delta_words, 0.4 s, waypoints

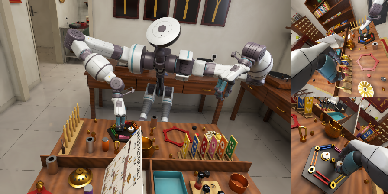R -101 676 945, 0 100 0, 13 0 -99, 25, tips 22 40 154, 31 84 156, 5 86 156. L 433 381 858, 0 100 0, 84 0 55, 38, tips 21 -29 153, 30 -87 155, 5 -87 155. Base. Camera 1475, 4 44 90, 100 -8 0

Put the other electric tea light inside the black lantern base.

R up 4 close 14t500509498i500496499m500496499 L open 1t500500500i500500500m500500500 B500500500
